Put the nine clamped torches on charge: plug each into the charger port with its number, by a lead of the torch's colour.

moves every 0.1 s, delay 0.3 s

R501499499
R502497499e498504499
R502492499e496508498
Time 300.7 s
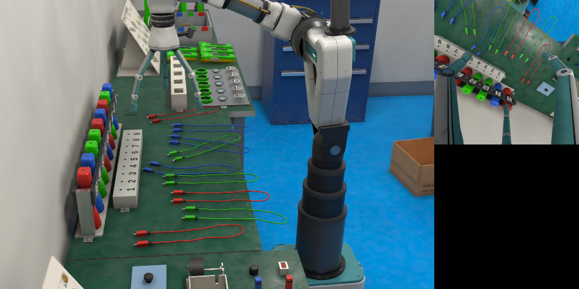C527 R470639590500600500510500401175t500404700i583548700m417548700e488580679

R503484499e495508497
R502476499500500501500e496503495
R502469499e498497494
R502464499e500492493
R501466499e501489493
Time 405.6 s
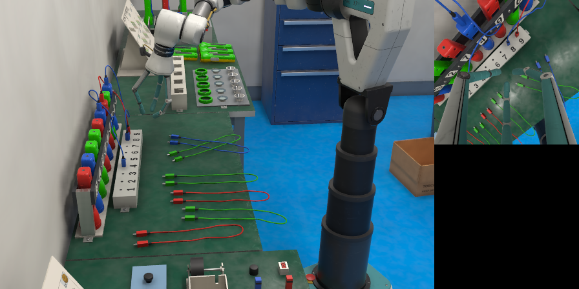C527 R453673647482598507596516523030t500479699i518511700m482511699e508593722

R522531514496551494500
R521531513499550498500e511502511
R519530511500547499500e509501509
R516529509500540500500
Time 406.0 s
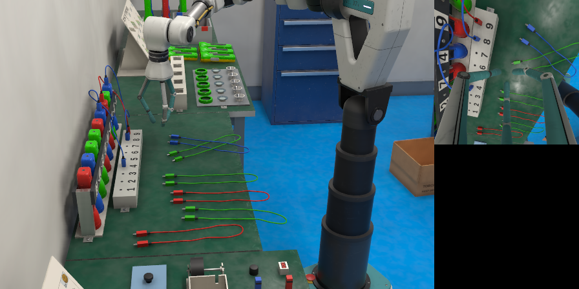C527 R460683651499600500595501469030t500479699i518511700m482511699e512594725

R513527508500532500500
R509519505500520500500
R505510502
hold
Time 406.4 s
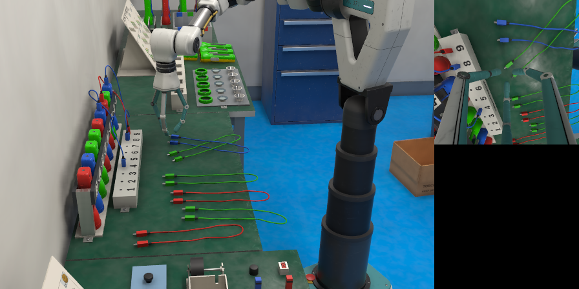C527 R465693654500600500571500430030t500479699i518511700m482511699e514595727

hold
hold
hold
R507516499
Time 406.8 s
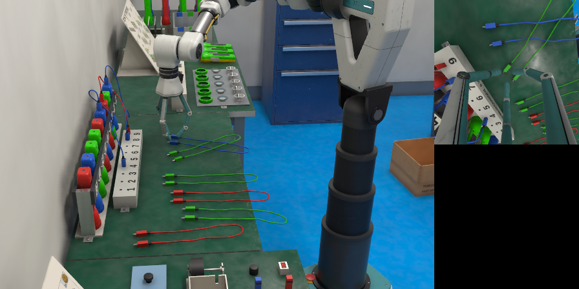C527 R466696655500600500564500423030t500479699i518511700m482511699e514595728

R511532498500499501500
R511540499
R508535499
R504526499
R503518499
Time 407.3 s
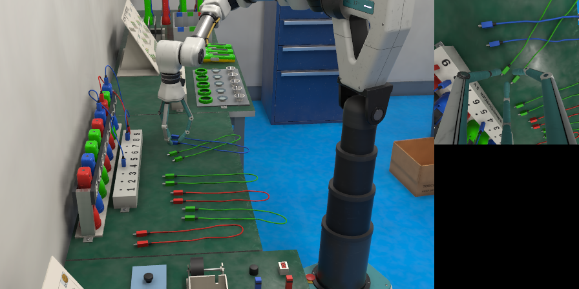C527 R468703654500600500565500424030t500479699i518511700m482511699e514598727

R502511500
R501506500t500502500i497498500m502499500
Rt500504500i495497500m504498500
Rt500504500
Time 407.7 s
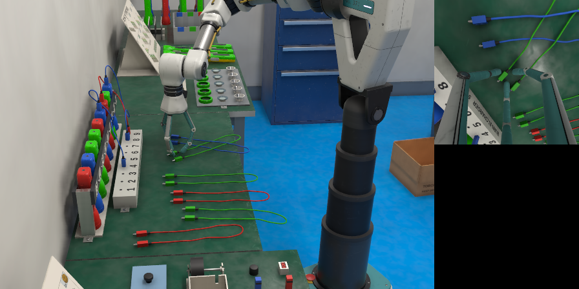C527 R469711654500600500565501424030t500479699i518511700m482511699e514601726

Rt500504500i496497500m503498500
Rt500504500i496497500m503497500
Rt500504500i496497500m503498500
Rt500505500i496497500m504498500
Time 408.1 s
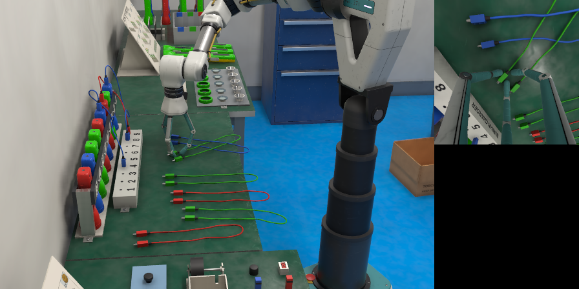C527 R469711654500600500565500424021t500483699i515509699m486509699e514601725

Rt500499500i496497500m500500501
Rt500499500i496497500m499500500
Rt500506498i494496498m506496498
Rt500517494i485491493m517490493
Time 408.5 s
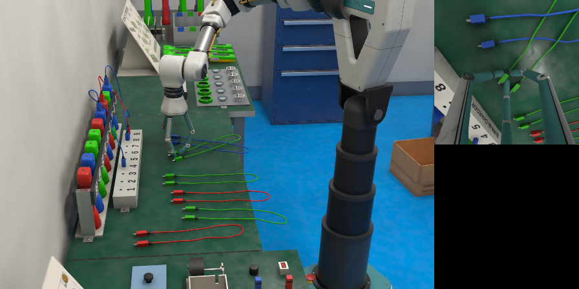C527 R469711654499600500565500424015t500486700i512507700m488507700e514601725

Rt500525490i475485487m527483486
Rt500526489i474483486m526481486
Ri477482487m520481488
Rt500517494i486487493m510485494
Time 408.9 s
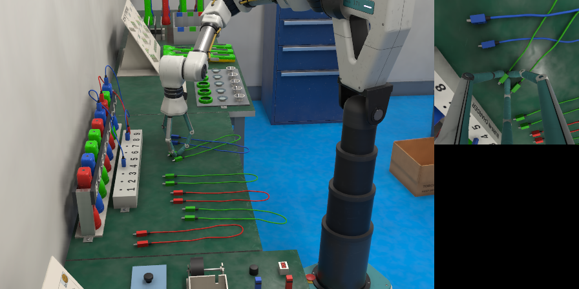C527 R469712654499600500565501424007t500488699i507506698m495507697e514601725

Ri487487493
Ri487486493m510484494
Rt500519493
hold
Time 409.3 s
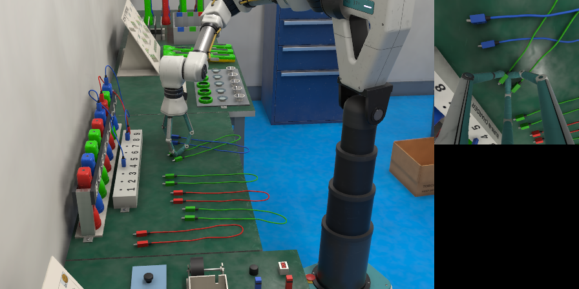C527 R469712654499600500565501424007t500488698i506506698m495507698e514601725

R501497500i488486493m510483493
R501487500
R501474499t500520493i489485494
R499457499
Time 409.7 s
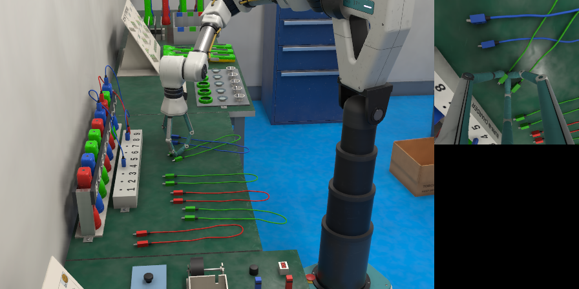C527 R469712654499600500565501424007t500488699i506506698m495506698e514601725

R498445498i490485494m509483493
R495434498500498499500
R493428498500496499500
R490425497500491500500t500521492i491486494m508483494
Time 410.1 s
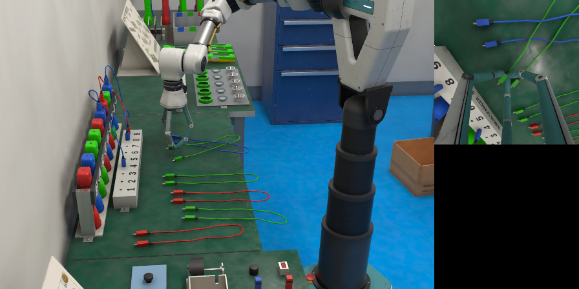C527 R468701654499600500565501424006t500487699i506505698m494505698e515597728

R488425497500486500500
R485428496500476500500i492486495m507483494
R483433495501468500500e493485496
R483442494502461501500e490487492
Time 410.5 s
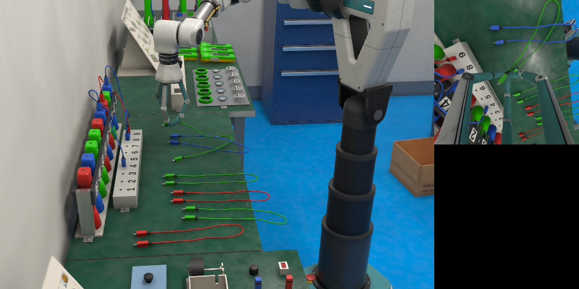C527 R465678654499600500571500429006t500487699i506505697m494505698e515591730

R484451493503458502500i493485495
R485461492505456505500
R486470492507456509500
R488480491510456513500t500521492i494484495
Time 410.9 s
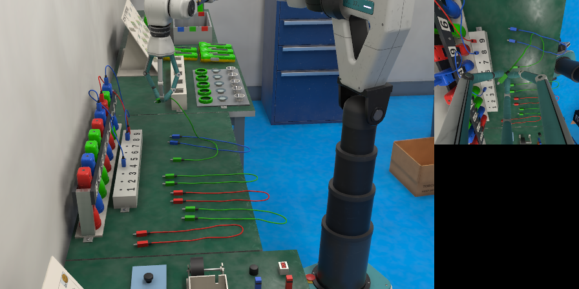C527 R459659652498600501592502461006t500487699i506505698m494505698e512587727

R490488491512457516500
R491496490515458517500
R492502490518459517500t500522491i492484494m508483494
R492509489520460516500t500521492i494485495m506484495
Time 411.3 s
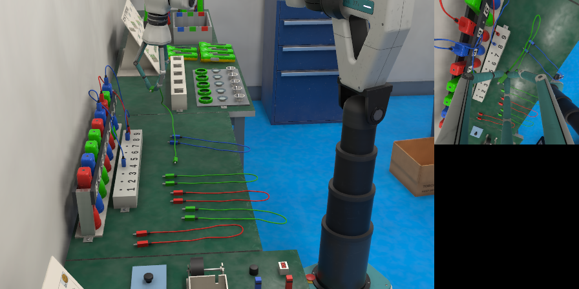C527 R453652650485599506599515509006t500486699i506504698m494505698e510587725

R493514488522461515500
R493520488524463514500
R494524488526464514500t500524490i491483493m509482493e493516489
R494528489528465513500t500522492i494485495m506484495e492517486
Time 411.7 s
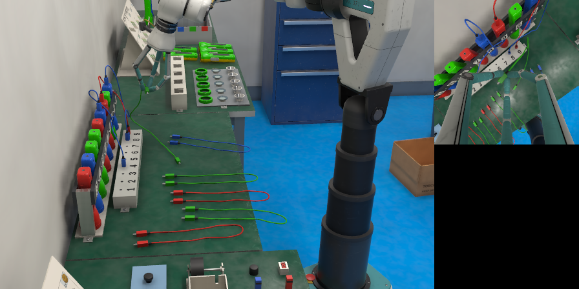C527 R449653648463592514581524554007t500486699i506504698m494504698e508590722

R494531489530466513500i493484495m507483494e491519483
R492536489532469514500t500521493i494485496m506484495
R490542489532473516500t500524491i491483494m509482493
R486551489530480520500t500527489i489482492m512480492
